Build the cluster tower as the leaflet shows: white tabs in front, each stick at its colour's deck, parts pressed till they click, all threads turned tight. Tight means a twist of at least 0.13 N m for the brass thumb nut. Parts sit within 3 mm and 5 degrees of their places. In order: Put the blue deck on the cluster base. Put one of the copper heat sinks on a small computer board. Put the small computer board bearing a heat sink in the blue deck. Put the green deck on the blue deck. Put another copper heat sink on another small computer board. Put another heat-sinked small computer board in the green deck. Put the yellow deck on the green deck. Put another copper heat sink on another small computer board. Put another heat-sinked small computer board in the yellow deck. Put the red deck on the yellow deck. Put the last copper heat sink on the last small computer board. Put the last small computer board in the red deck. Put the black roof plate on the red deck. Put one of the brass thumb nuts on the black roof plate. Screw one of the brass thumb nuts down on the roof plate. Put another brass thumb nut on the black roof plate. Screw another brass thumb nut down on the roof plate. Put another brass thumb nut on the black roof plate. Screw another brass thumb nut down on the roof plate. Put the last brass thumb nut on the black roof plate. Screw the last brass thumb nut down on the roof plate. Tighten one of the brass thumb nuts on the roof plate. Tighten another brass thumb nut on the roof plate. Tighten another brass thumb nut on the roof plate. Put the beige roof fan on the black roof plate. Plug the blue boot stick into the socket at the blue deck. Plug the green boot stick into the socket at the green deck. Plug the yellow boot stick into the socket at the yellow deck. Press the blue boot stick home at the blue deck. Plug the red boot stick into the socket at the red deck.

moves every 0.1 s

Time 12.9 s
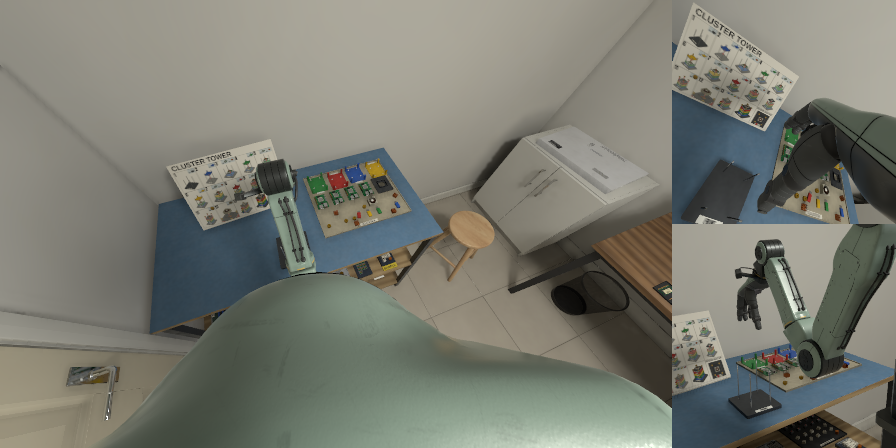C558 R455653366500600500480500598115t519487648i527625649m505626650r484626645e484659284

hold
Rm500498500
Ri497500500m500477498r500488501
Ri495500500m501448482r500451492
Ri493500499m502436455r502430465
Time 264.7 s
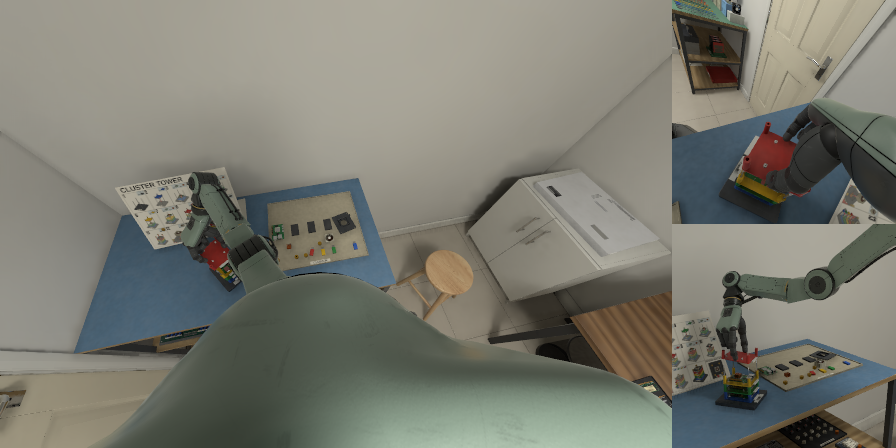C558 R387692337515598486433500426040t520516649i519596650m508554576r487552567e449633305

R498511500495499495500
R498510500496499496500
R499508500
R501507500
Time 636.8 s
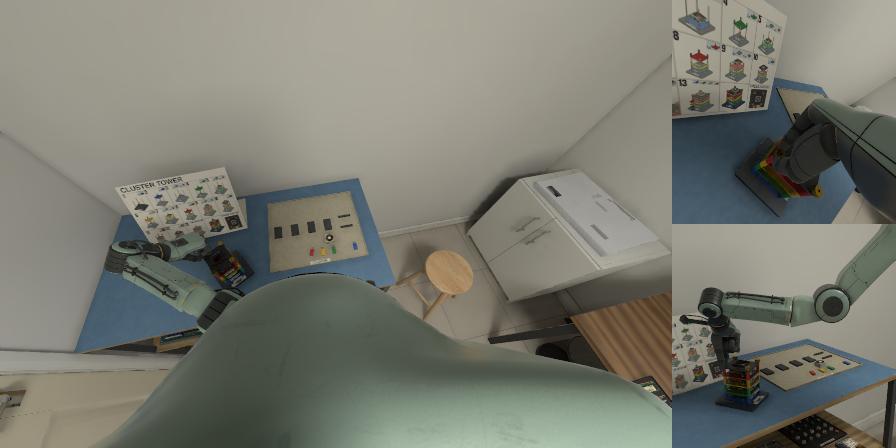C558 R373699337500600500558500582005t519539648i521572650m508554576r487552568e437643273

Rt499499500
Ri500501500
R500500500t501499500i500501500
Rt501498500i500503500
Ri500502500
Rm500500501r500500501
Rt500499500i499502500m500498504r500498505
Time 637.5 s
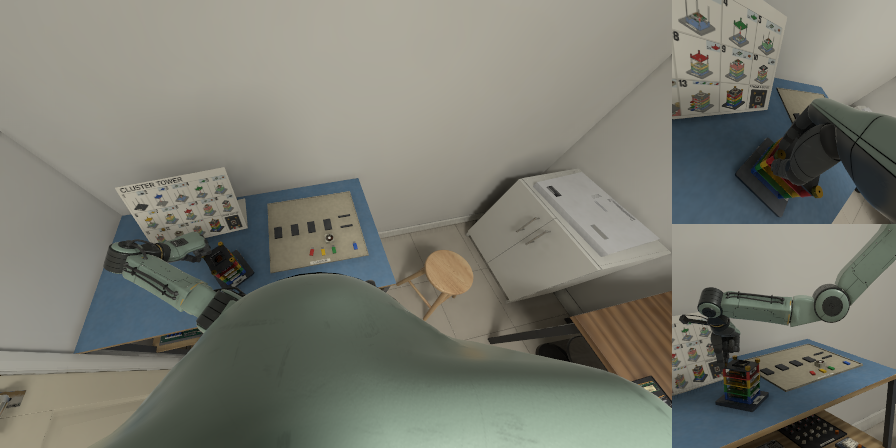C558 R373699337500600500558500582009t519536649i521575650m508553577r487552568e436642273

R500500500500499500500m500499509r500499506
R500500500500485500500m500499508r500499506
R500500500500470500500i500501500m500500503r500499506
R501500500500463501500m499500503r500498505
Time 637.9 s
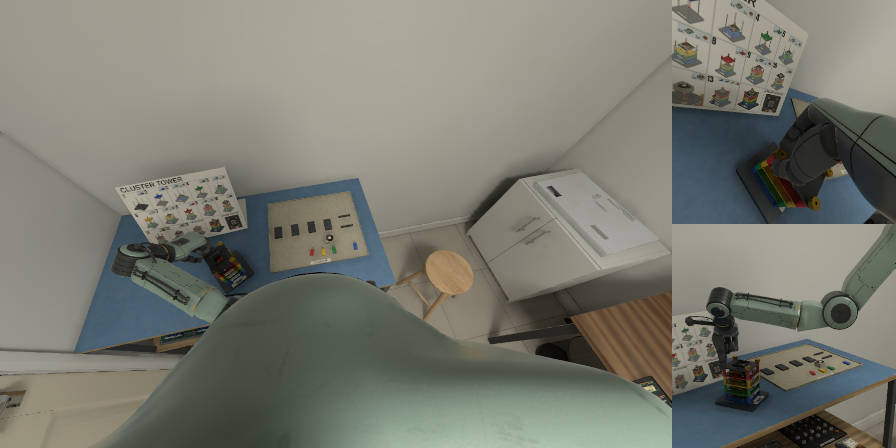C558 R373699337500600499531501595010t519535649i521577650m508552584r487550577e443648271

R501499500501461501500r500498504
R501500500501462501500
R500501500500463501500m500500503
R500500500500465501500
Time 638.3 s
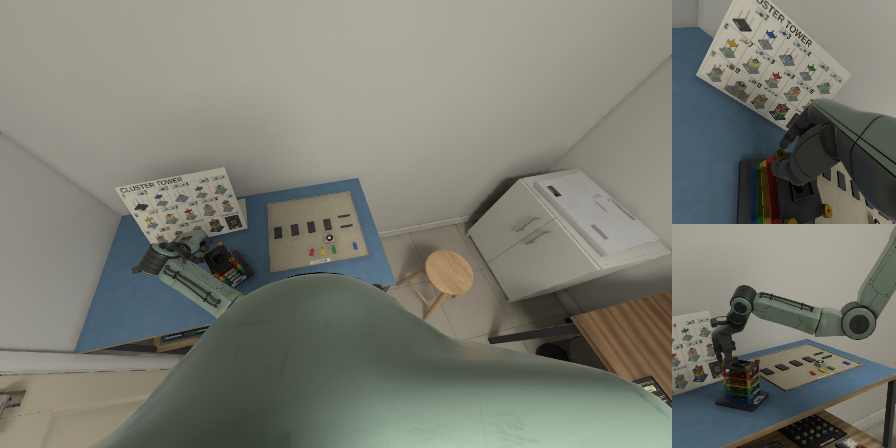C558 R372699337500600499475501597010t519535649i521578650m508552588r487548579e457656267

R500500500501466501500m500501502
R500500500500467501500m500501501
R501500500500468501500
R500500500500469501500
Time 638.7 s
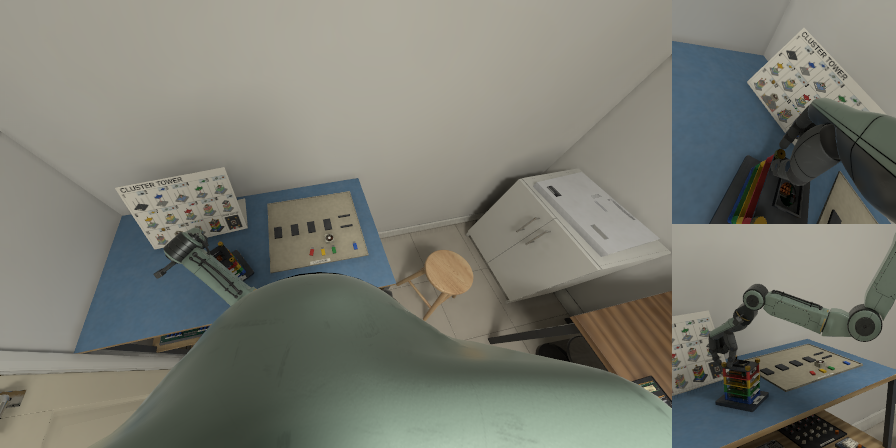C558 R372699337500600500436500577011t519535649i521578650m508552589r487548579e464659268

R500500500500469501500
R500500501500468500500
R500500501499468500500
R501500501499468500500
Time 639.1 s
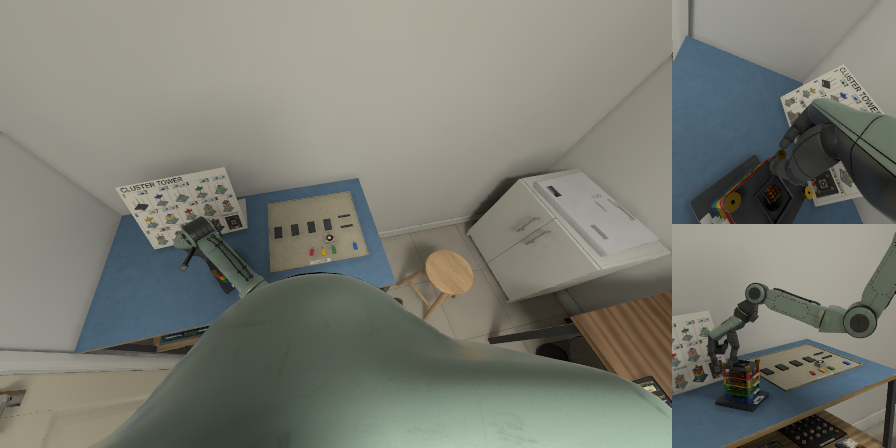C558 R372699337500600500406500533010t522536648i521578650m508552589r487548579e465658274

R501500502499467501500t497499500
R502501502499466501500t497497500
R502501501499465500500
R501501501499464500500i500498500
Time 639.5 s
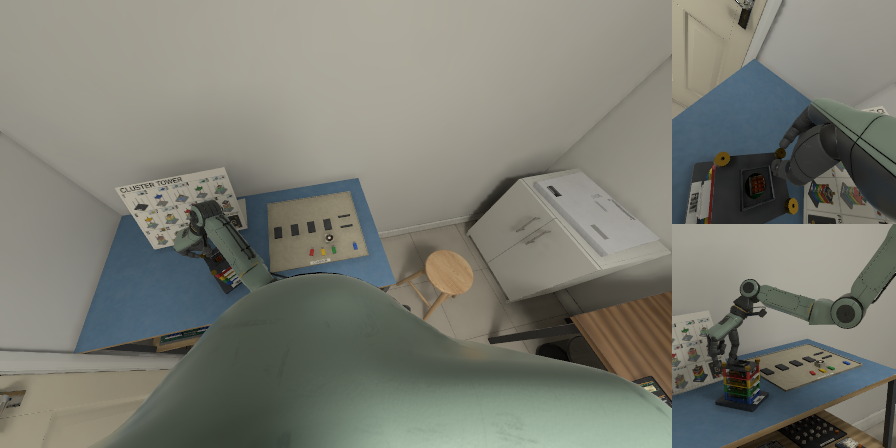C558 R373699337500600500402500481011t519535648i521578650m508552589r487548579e461653284

R499500500499463500500i500496500
R499500500500463500500t500499500
R500500499499475500500i500496500
R500500500499492500500i500496500
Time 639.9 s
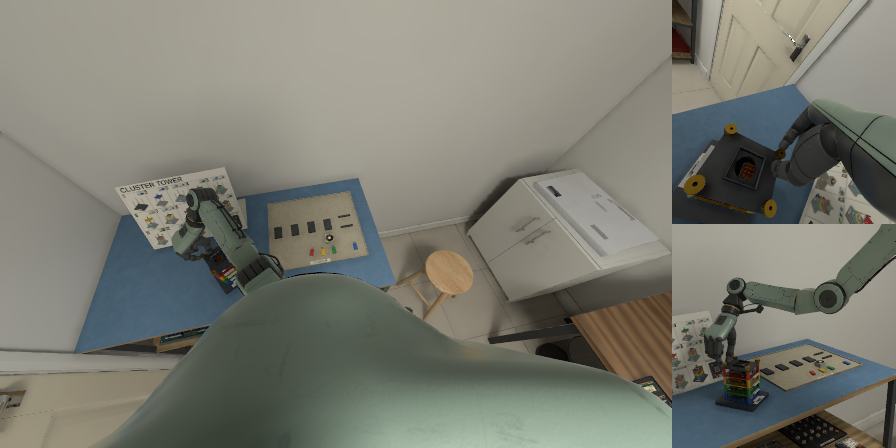C558 R373699337499600500418499442010t519534648i521574650m508552589r487548579e453642295

R501500500499512499500i500500499
R502500499500528499500t501504500i501496499m500500499r500500499
R501500499500536500500t501509498i501492497m500500496r500500497
R500500500500537501500t501513497i502487496r500500496
